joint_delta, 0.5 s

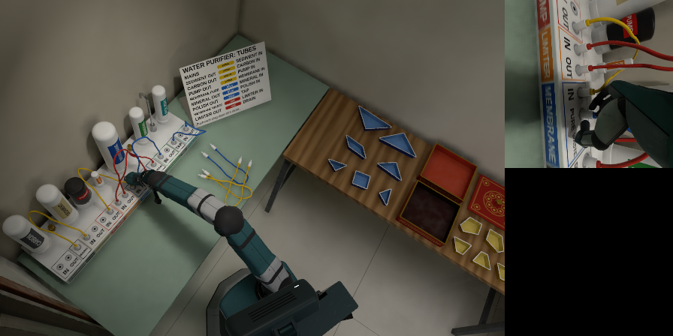R joints -18 39 82 14 -46, 735 211 59, 39 -33 -86, 59 81 -3, 13, tips 17 27 107, 17 68 108, 6 42 72. Torso joints 480. Base. Camera -12 351 1580, 32 -33 -89, -56 -82 11

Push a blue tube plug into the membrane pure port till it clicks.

R493474505526497502t500501500i500500500m499504508 B500500500
